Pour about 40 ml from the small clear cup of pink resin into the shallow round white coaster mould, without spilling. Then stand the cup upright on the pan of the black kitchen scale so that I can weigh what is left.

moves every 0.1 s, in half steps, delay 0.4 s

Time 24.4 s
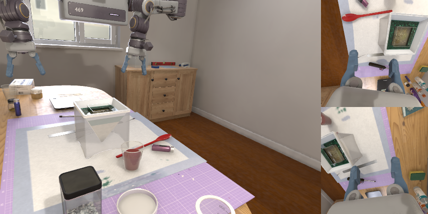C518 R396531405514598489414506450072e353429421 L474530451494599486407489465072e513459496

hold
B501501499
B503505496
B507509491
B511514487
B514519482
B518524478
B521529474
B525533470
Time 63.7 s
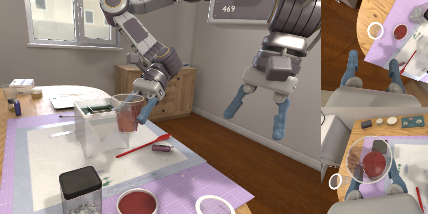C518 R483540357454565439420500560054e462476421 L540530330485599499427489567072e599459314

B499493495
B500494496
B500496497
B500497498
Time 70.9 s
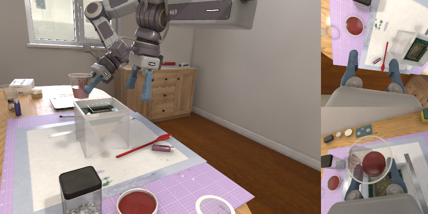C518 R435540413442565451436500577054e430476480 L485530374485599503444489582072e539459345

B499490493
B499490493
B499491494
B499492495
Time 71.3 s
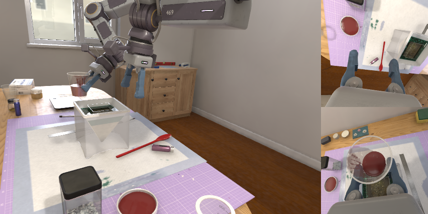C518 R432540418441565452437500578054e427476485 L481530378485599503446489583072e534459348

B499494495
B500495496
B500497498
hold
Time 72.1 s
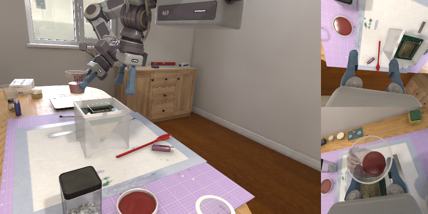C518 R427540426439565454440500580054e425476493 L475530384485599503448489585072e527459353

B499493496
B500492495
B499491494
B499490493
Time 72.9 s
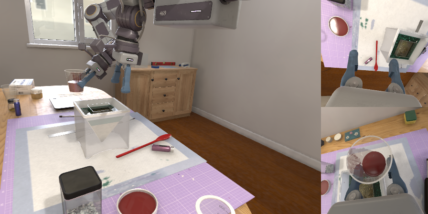C518 R424540431438565455441500581054e423476498 L471530388485599504450489586072e523459356

B499490493
B499491494
B499492495
B499494496
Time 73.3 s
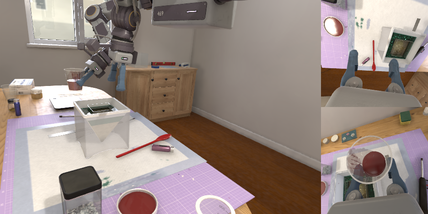C518 R421540437438565456443500582054e421476504 L467530393485599504452489587072e518459360

B499496497
B500497498
hold
B500499499
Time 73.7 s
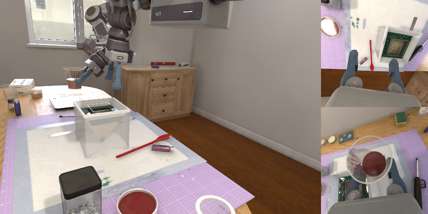C518 R418540442437565458444500583054e420476509 L464530397485599504453489588072e514459363

B500498498
B500496497
B499494496
B499493496
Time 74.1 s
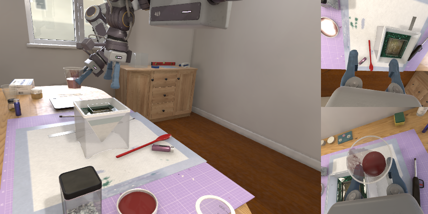C518 R417540443437565458445500583054e419476511 L463530398485599504453489588072e512459364

B499492495
B499491494
B499490493
B499489493
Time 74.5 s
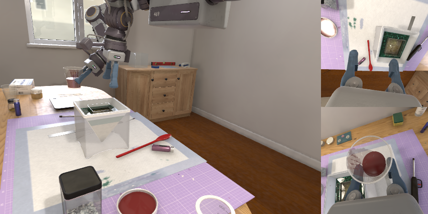C518 R416540445436565458445500584054e419476513 L461530400485599504454489588072e511459366

B499489493
B499489493
B499490493
B499491493
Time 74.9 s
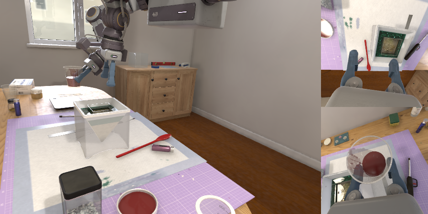C518 R414540450436565460447500585054e417476517 L458530405485599505456489589072e507459369

B499492494
B499492495
B499494496
B500495497
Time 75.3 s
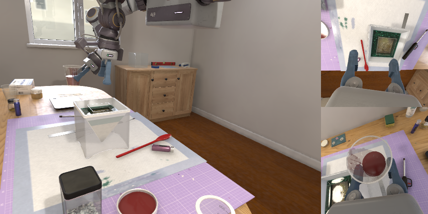C518 R411540456435565461449500586054e416476523 L454530410486599505458489590072e503459373

hold
hold
B500499499
B499497498
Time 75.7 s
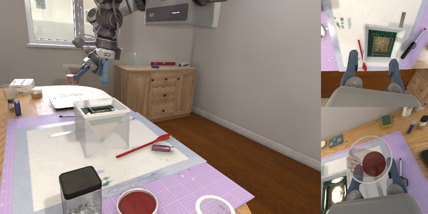C518 R409540460434565462450500586054e415476527 L452530413486599505459489591072e500459376

B499496497
B499494496
B500493495
B499491494
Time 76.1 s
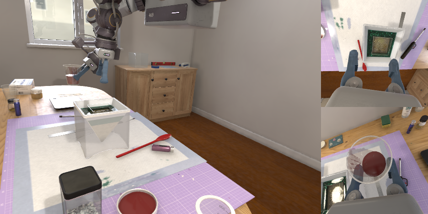C518 R409540461434565462450500587054e415476528 L451530413486599505459489591072e499459376

B499490494
B499490494
B499490493
B499489493
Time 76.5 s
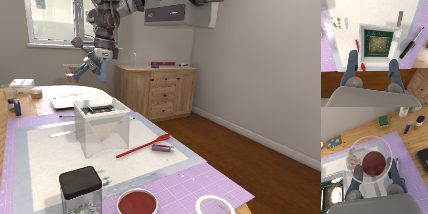C518 R407540464434565463451500587054e414476531 L449530417486599505460489591072e497459379

B499489493
B499490493
B499491493
B499492494
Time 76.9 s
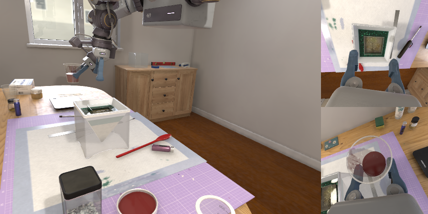C518 R405540470433565464453500588054e413476537 L446530421486599506462489592072e493459382

B499493495
B499494496
B500495497
hold
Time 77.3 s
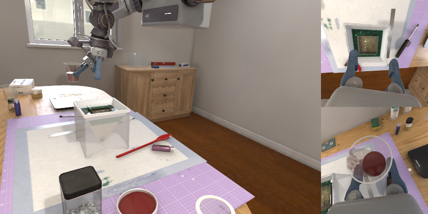C518 R403540476432565465454500589054e412476542 L443530426486599506464489593072e489459387

hold
B499498499
B499495497
B499492494
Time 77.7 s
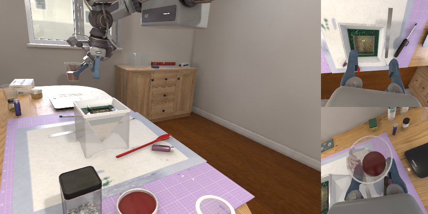C518 R402540479432565466455500590054e412476546 L441530429486599506465489593072e486459389

B499489492
B499486491
B499485490
B498484489
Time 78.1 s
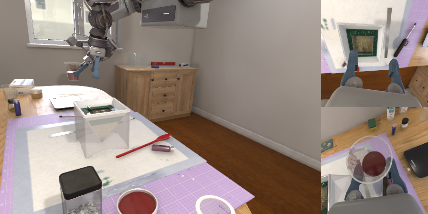C518 R401540481432565466456500590054e412476547 L440530431486599506465489593072e486459390

B498483489
B498483489
B498484490
B498486490
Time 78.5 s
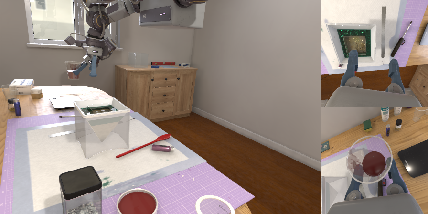C518 R398540489431565468458500591054e411476554 L436530437486599506468489594072e481459395

B499487491
B499490493
B499492495
hold
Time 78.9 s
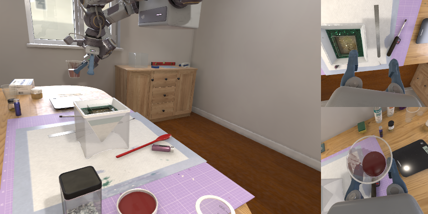C518 R395540498430565470461500592054e410476563 L432530446486599507471489595072e475459402

hold
hold
hold
hold
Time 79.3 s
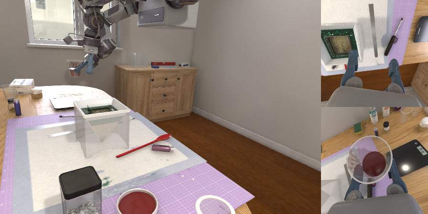C518 R394540504429565472463500593054e409476569 L429530451487599507472489596072e471459407

hold
hold
hold
hold
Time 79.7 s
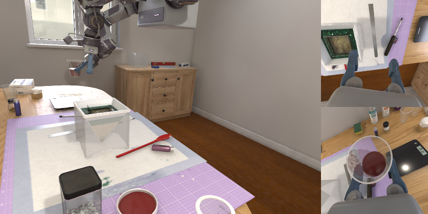C518 R394540504429565472463500593054e409476570 L429530451486599507472489596072e471459407

hold
hold
R495502506
R489506512
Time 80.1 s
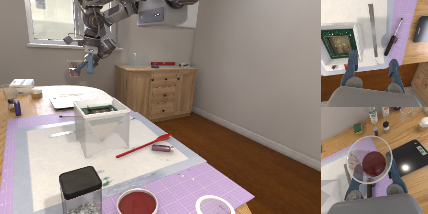C518 R394540504429565472463500593054e409476570 L429530451486599507472489596072e471459407

R478514526
R466522539500502500500
R451530558500504500500
R437540573500506500500
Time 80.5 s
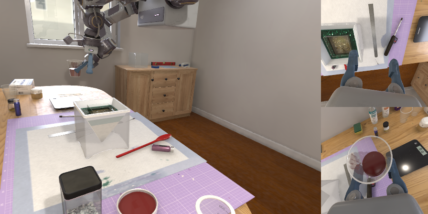C518 R394540504429565472463500593054e409476570 L429530451486599507472489596072e471459407

R425548586500506500500
R421560593500506500500
R421572593500506500500
R427586590501508499500
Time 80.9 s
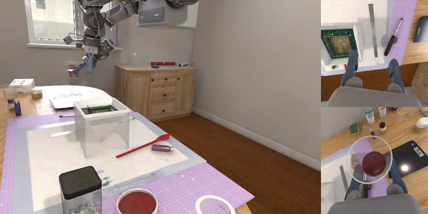C518 R388544510429565472464500593054e411475575 L429530451486599507472489596072e471459407

R435600579501508499500
R446612567
R461616548500504500500
R471616533
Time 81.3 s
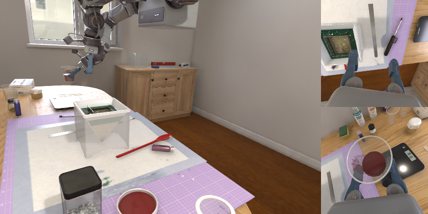C518 R376553523428564475467500594054e414473581 L429530451486599507472489596072e471459407

R485604519500502500500
R493590510
R500568503
R501548499
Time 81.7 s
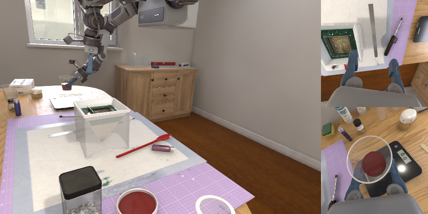C518 R368570533427565477470500595054e415480577 L429530451486599507472489596072e471459407

R503532497
R500520497
R501514499
hold
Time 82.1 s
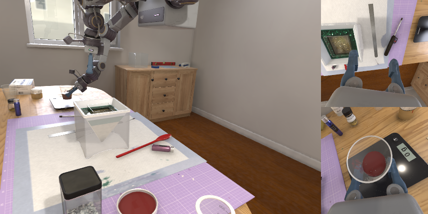C518 R366582535427565477470500595054e418490569 L429530451486599507472489596072e471459408

hold
hold
hold
hold
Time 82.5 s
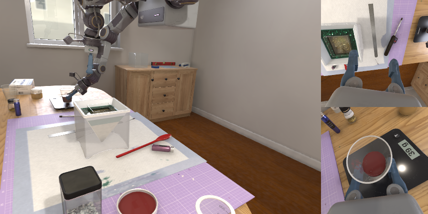C518 R367587535427565478470500596054e420494566 L429530451487599507472489596072e471459408

R500502500500500500518
hold
hold
R500500500
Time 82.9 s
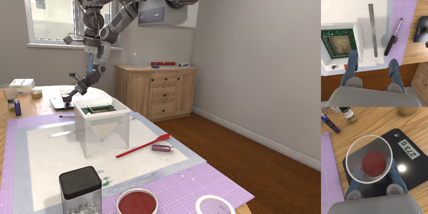C518 R367587535427565478470500596054e420494565 L429530451486599507472489596072e471459407

hold
hold
R503498500
R506492503
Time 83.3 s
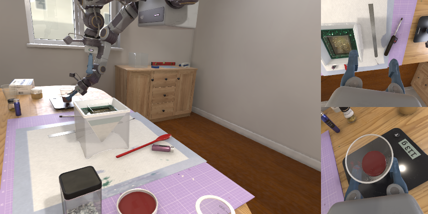C518 R367587535427565477470500596068e421495565 L429530451486599507472489596072e471460407

R517484505
R529470510
R540454513
R549432515
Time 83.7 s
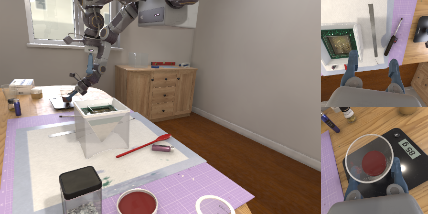C518 R367587535427565478470500596072e420495565 L429530451486599507472489596072e471459407

R549416515
R544402514
R534402510e501436569
R524408506
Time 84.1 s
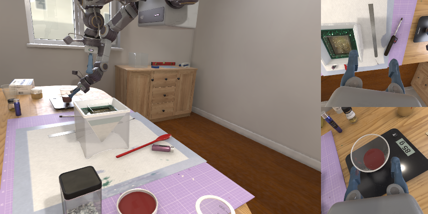C518 R371582536427565478470500596072e419491570 L429530451486599507472489596072e471459407

R516426504
R509444503
R504464501
hold
